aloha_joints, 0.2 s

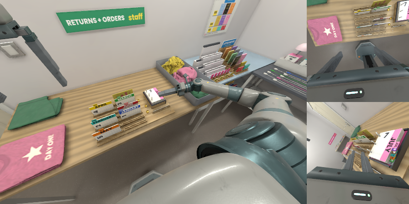R joints 17 71 -34 101 -31 45 -29, 555 -317 964, 37 89 -26, 35 -39 -85, 25. L joints 122 37 -85 112 -56 102 -100, 461 153 1280, 0 0 -100, 0 -100 0, 128. Torso joints 739. Base. Camera 124 -38 1462, 59 -31 -75, -46 -89 0
[2.134, 0.643, -1.476, 1.954, -0.980, 1.784, -1.744, 1.00, 0.293, 1.238, -0.592, 1.765, -0.543, 0.779, -0.515, 0.19, 0.739, 0.000, 0.000, 0.000]

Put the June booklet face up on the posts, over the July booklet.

[2.134, 0.643, -1.475, 1.954, -0.979, 1.784, -1.744, 1.00, 0.480, 1.166, -0.684, 1.768, -0.755, 0.854, -0.469, 0.21, 0.739, 0.000, 0.000, 0.000]
